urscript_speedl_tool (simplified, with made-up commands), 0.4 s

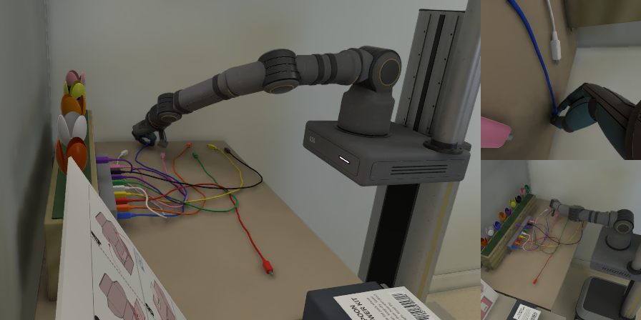R -241 402 1234, 14 74 66, -98 0 21, 0, tips 12 31 104, 13 51 105, 6 37 54. Base. Camera 413, 3 33 94, 100 -10 0

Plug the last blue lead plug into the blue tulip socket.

speedl(in_tool([-0.073, -0.027, -0.122, -0.28, 0.00, -0.31]), a=5)
rq_move(255)
set_thumb([0.000, 0.000, 0.000])
set_index([0.000, 0.000, 0.000])
set_middle([0.000, 0.003, -0.004])
set_base([0.000, 0.000, 0.000])
